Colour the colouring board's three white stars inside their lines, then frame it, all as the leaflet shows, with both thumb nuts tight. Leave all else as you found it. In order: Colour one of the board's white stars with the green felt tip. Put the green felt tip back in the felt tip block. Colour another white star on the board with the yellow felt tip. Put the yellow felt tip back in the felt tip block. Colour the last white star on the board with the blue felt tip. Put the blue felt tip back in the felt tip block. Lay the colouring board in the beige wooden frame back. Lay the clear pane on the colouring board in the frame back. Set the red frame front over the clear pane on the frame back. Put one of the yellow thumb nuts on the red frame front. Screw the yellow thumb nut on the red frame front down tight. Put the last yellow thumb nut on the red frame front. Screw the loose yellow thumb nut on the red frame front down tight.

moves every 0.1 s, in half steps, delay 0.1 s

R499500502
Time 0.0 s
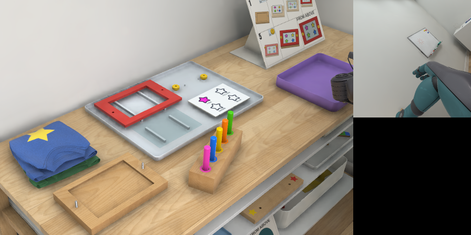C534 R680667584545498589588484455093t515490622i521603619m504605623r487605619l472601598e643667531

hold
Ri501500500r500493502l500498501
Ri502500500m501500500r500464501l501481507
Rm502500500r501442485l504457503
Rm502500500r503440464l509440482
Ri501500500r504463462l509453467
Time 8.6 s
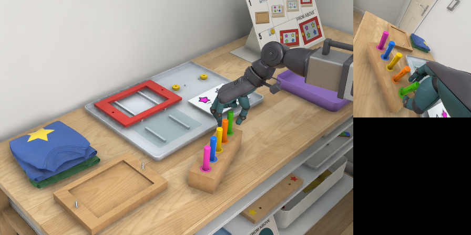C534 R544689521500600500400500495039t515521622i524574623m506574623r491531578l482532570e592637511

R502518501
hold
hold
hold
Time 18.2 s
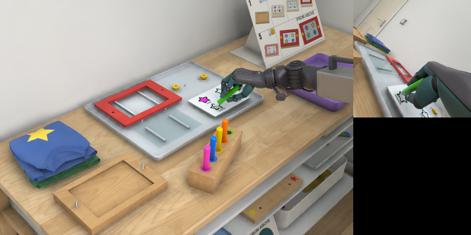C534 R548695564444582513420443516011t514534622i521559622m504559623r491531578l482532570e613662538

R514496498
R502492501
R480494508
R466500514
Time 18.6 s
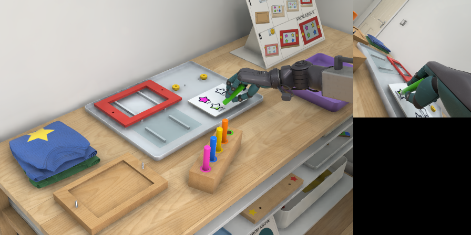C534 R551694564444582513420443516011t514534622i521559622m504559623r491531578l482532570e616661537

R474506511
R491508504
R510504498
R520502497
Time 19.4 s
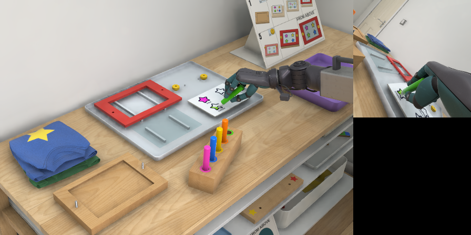C534 R551695564444582513420443516011t514534622i521559622m504559623r491531578l482532570e616662538

hold
hold
hold
R480500508
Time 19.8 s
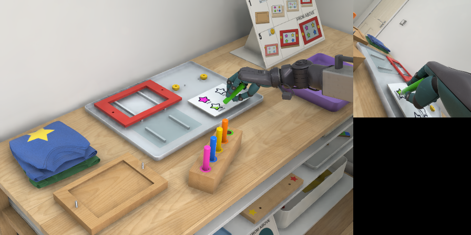C534 R552693564444582513420443516011t514534622i521559622m504559623r491531578l482532570e616661538

R464500513
R472504510
R492508503
R510506498
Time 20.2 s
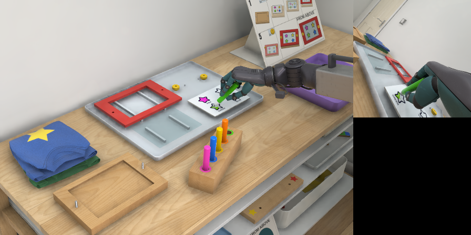C534 R547694566444582513420443516011t514534622i521559622m504559623r491531578l482532570e612662540

R522502496
R527502496
R525500495
R515496497
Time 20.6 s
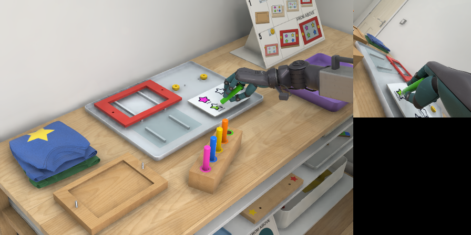C534 R551695565444582513420443516011t514534622i521559622m504559623r491531578l482532570e615662539

R502494501
R479494509
R464498513
R472504510
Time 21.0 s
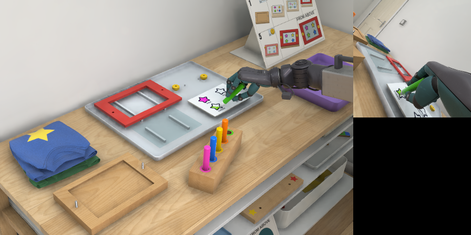C534 R551693565444582513420443516011t514534622i521559622m504559623r491531578l482532570e615661539

R491508504
R510506498
R523502494
R530502495
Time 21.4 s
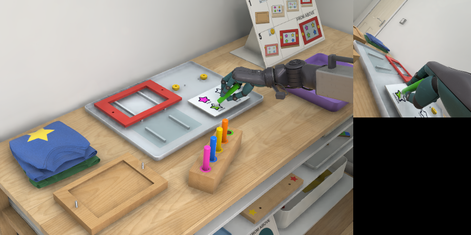C534 R548695566444582513420443516011t514534622i521559622m504559623r491531578l482532570e613662540

R528500494
R517496498
R502492501
R477494509
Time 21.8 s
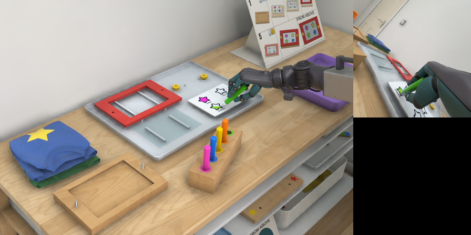C534 R553694565444582513420443516011t514534622i521559622m504559623r491531578l482532570e618662538

R459500514
R468506510
R489508503
R513504498
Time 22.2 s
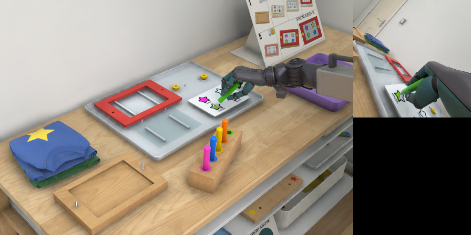C534 R547694567444582513420443516011t514534622i521559622m504559623r491531578l482532570e612662540

R527502496
R532502494
R530500495
R517496498
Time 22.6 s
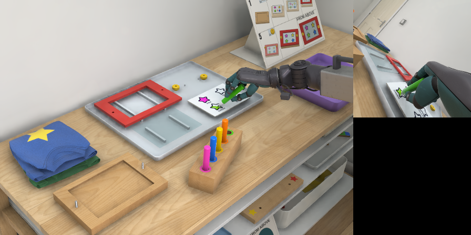C534 R552695566444582513420443516011t514534622i521559622m504559623r491531578l482532570e616662539

R502494501
R473494508
R454498514
R465504511
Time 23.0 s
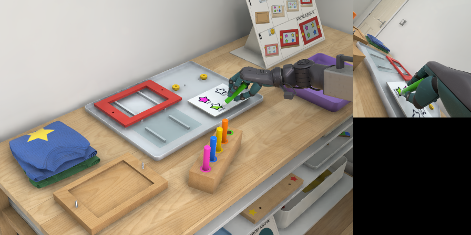C534 R552693566444582513420443516011t514534622i521559622m504559623r491531578l482532570e616661539

R488508505
R512506499
R524502497
R530500495
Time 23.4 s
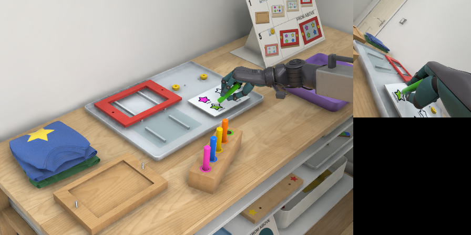C534 R548695567444582513420443516011t514534622i521559622m504559623r491531578l482532570e613662541

R528500494
R517496498
R502494501
R475496509
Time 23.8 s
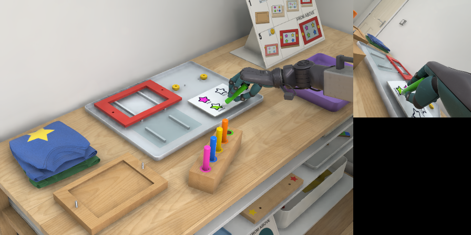C534 R554694566444582513420443516011t514534622i521559622m504559623r491531578l482532570e618662539

R454498514
R467504512
R491508504
R510506498
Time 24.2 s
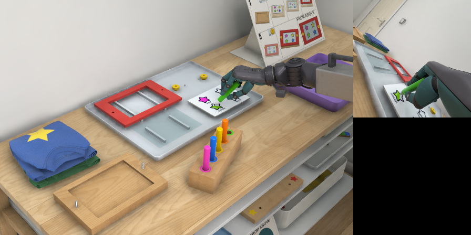C534 R547694568444582513420443516011t514534622i521559622m504559623r491531578l482532570e612662541

R522502496
R527500496
R525500495
R515496497
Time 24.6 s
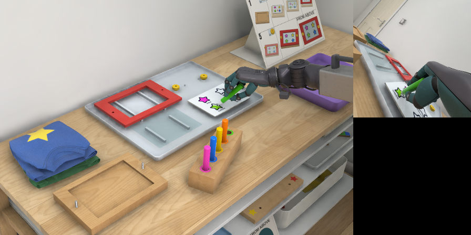C534 R551695567444582513420443516011t514534622i521559622m504559623r491531578l482532570e616662540

R504492500
hold
hold
hold
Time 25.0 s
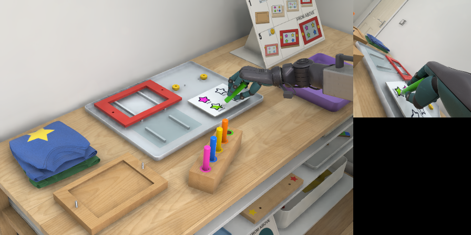C534 R553693566444582513420443516011t514534622i521559622m504559623r491531578l482532570e617661540

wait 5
R477500510
R456500515
R467506512
R491508504
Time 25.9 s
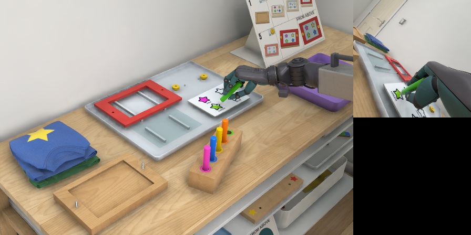C534 R548694568444582513420443516011t514534622i521559622m504559623r491531578l482532570e613661541

R510504498
R520502497
R524502497
R522500498
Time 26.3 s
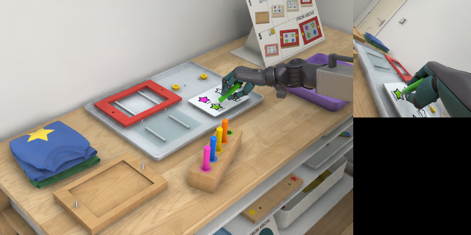C534 R549695568444582513420443516011t514534622i521559622m504559623r491531578l482532570e614662541

R514496498
R502492501
R480494508
R464500513
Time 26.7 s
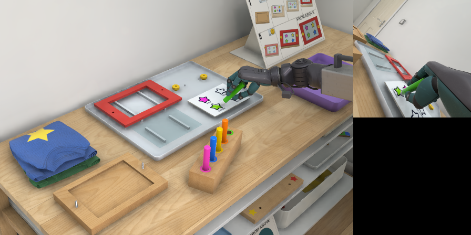C534 R552694567444582513420443516011t514534622i521559622m504559623r491531578l482532570e616662541

R471506512
R491508504
R510504498
R520502497
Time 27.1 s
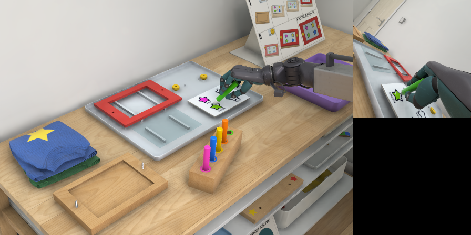C534 R547694569444582513420443516011t514534622i521559622m504559623r491531578l482532570e612662543

R524502497
R522500496
R514496498
R502492501
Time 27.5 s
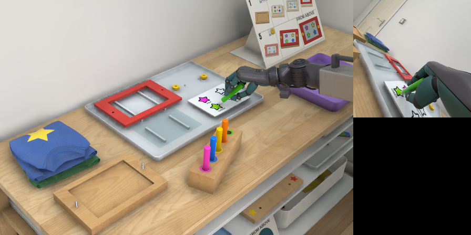C534 R551695568444582513420443516011t514534622i521559622m504559623r491531578l482532570e616662541

R480494508
R463498514
R471506512
R491508504
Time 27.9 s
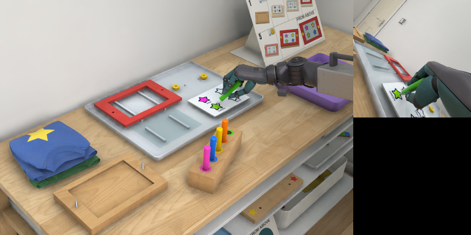C534 R548693569444582513420443516011t514534622i521559622m504559623r491531578l482532570e613661543

R510506498
R520502497
R525500495
R524500497
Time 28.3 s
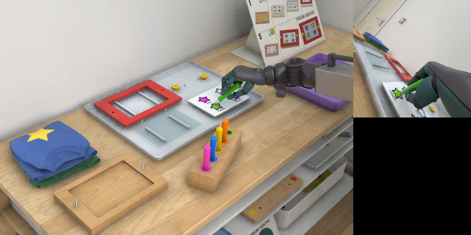C534 R549695569444582513420443516011t514534622i521559622m504559623r491531578l482532570e613662543

R514496498
R502492501
R493494505
R489500508
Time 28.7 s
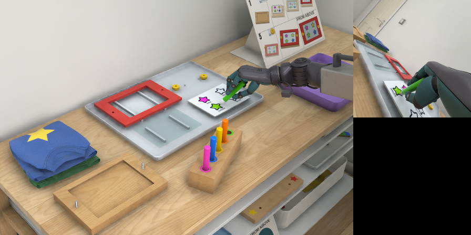C534 R552694569444582513420443516011t514534622i521559622m504559623r491531578l482532570e616662542

R492506507
R498508504
R507506499
R511502497
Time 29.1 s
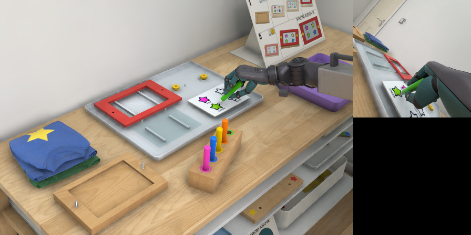C534 R550694570444582513420443516011t514534622i521559622m504559623r491531578l482532570e615662543

R507496499
R502492501
R497494505
R495498506
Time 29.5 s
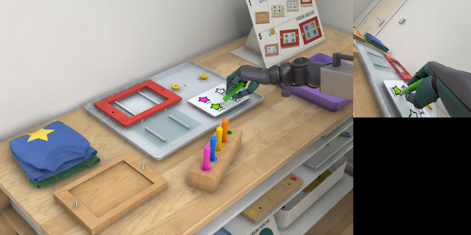C534 R552694569444582513420443516011t514534622i521559622m504559623r491531578l482532570e616662542

R497504505
R499508502
R502506501
R504502500
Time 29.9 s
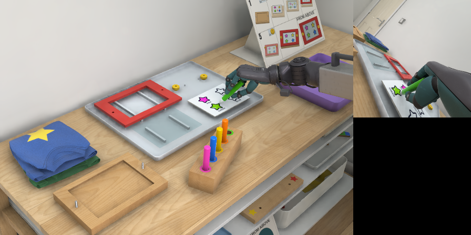C534 R551694570444582513420443516011t514534622i521559622m504559623r491531578l482532570e616662543

R504498500
R502492501
R502482505
R501478507
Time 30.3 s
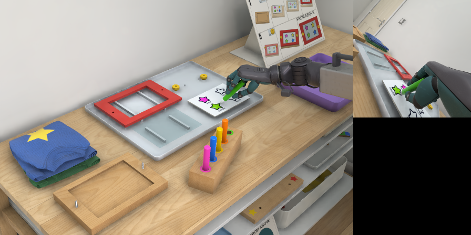C534 R552694570444582513420443516011t514534622i521559622m504559623r491531578l482532570e616662543

R500486504
R501496503
hold
hold
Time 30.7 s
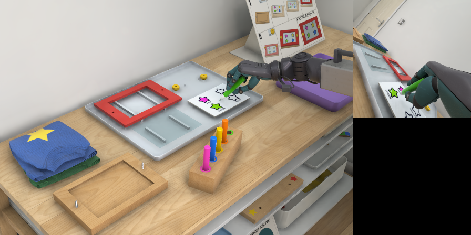C534 R552691570444582513420443516011t514534622i521559622m504559623r491531578l482532570e616659543

hold
R474512480
R452522463
R463520472
R489512490
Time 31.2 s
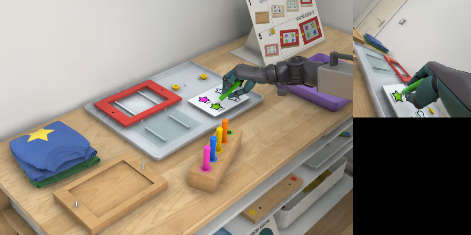C534 R547693566444582513420443516011t514534622i521559622m504559623r491531578l482532570e612661540

R508504497
R516502499
R519502499
R520500497
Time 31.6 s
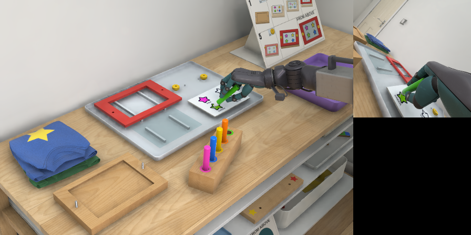C534 R547695565444582513420443516011t514534622i521559622m504559623r491531578l482532570e612662538

R513496498
R502492501
R483494507
R469498511
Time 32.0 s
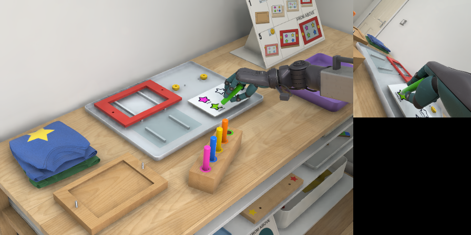C534 R550694564444582513420443516011t514534622i521559622m504559623r491531578l482532570e615662538

R477504509
R494508503
R509506500
R517502498
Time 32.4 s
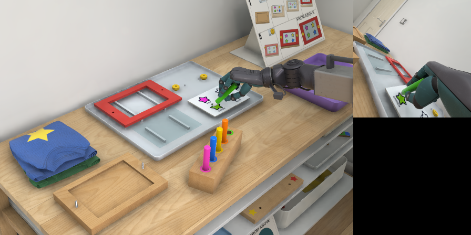C534 R546694565444582513420443516011t514534622i521559622m504559623r491531578l482532570e611662539

R520502497
R520500497
R513496498
R504492500
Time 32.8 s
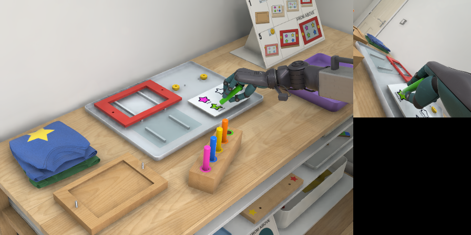C534 R550694564444582513420443516011t514534622i521559622m504559623r491531578l482532570e615662538

R500484504
R501478507
R502484505
hold
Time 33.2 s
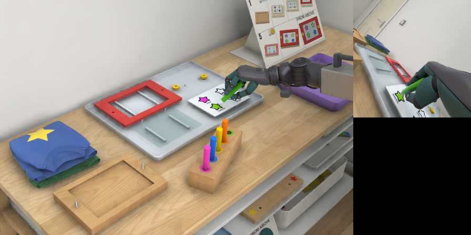C534 R550691565444582513420443516011t514534622i521559622m504559623r491531578l482532570e615659538

hold
hold
hold
R497482496
R496466487500500496500
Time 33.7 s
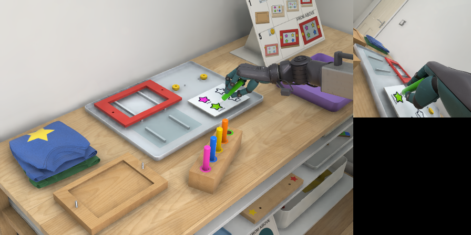C534 R550690565444582513420443516011t514534622i521559622m504559623r491531578l482532570e615659539

R494462463502498488500
R490466438504496480500
R486468418503492472500
R486468407502486467500
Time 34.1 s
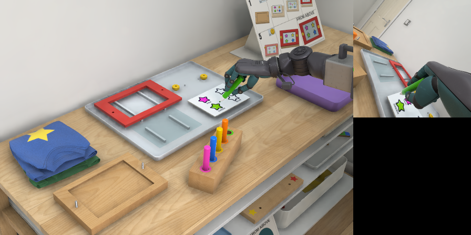C534 R549682555453587514413452514011t514534622i521559622m504559623r491531578l482532570e613649531

R486472407500484466500
R487476412497484467500
R487480421494484468500
R486484432493486467500
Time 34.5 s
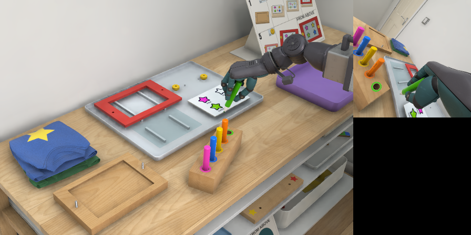C534 R547677534475596509403475503011t514534622i521559622m504559623r491531578l482532570e606635517

R486490445491490470500
R488492458492492476500
R492494469494494481500
R493496478494496486500
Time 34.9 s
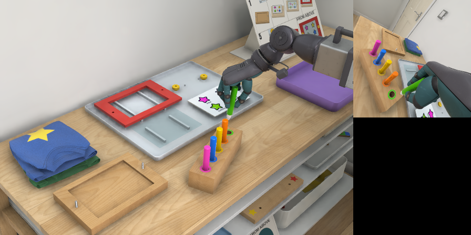C534 R545675522495600504400495497011t514534622i521559622m504559623r491531578l482532570e596627511

R497498489
hold
hold
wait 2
R500518500499500497500
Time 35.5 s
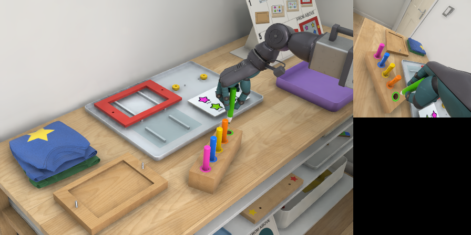C534 R544674520499600502400499496011t514534622i521559622m504559623r491531578l482532570e592625510

R500536500
R500542500499500497500
R501538503499500497500
R501536503
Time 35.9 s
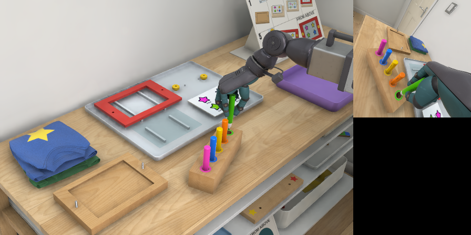C534 R544680520501600501400501496011t514534622i521559622m504559623r491531578l482532570e591629510

R501532503
R500532500
R499530502
R501528503
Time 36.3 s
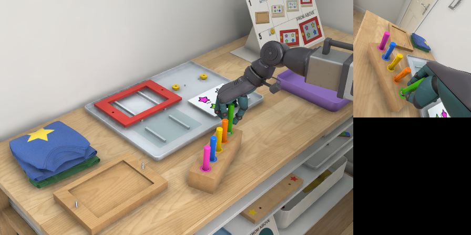C534 R545688520502600501400502495011t514534622i521559622m504559623r491531578l482532570e591636510

R501524503
R499514502t500501500i500509502m501497499
R500504500i500511502m501495498
Ri500511502m501493497
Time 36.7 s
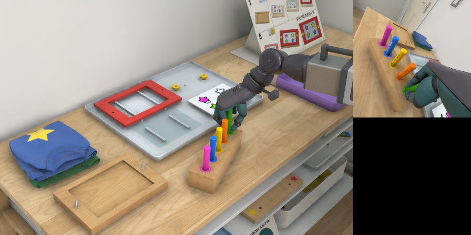C534 R544693520502600501400502496010t515535622i521558622m504561624r491531578l482532570e591639510

Rt500503500i500503501m500492497
R501500503i500498500m500494498
Rt500502500i500498500m500499500
Rt500501499m500502500
